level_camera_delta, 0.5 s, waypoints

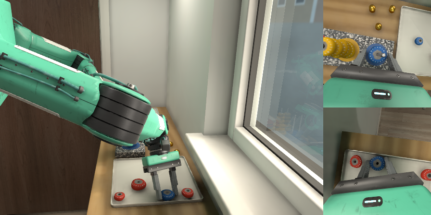R 29 496 696, 21 87 -44, -90 -1 -44, 45. L -122 451 1010, 50 86 4, 10 -1 -100, 64. Base. Camera 516, 1 30 95, 100 -2 0

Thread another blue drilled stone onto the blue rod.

R494469513500496500490 L466492499500500500500 B500500500
